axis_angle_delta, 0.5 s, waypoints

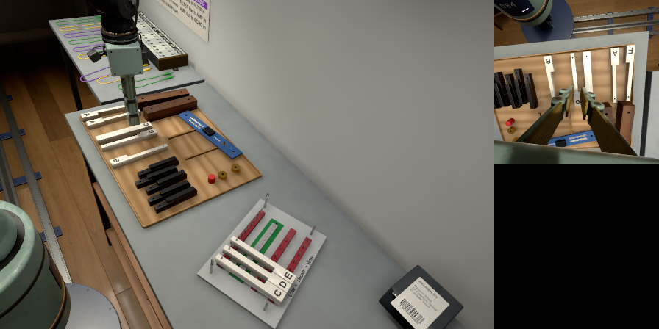R 500 194 103, 1 -3 -100, 34 94 -3, 20. Base. Camera 142 -604 732, 55 48 -69, 74 -66 13

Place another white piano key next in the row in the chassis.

position: -0.4 16.8 -2.3; rotation: 0.14 0.06 0.99 10.2
base: 0.0 0.0 0.0
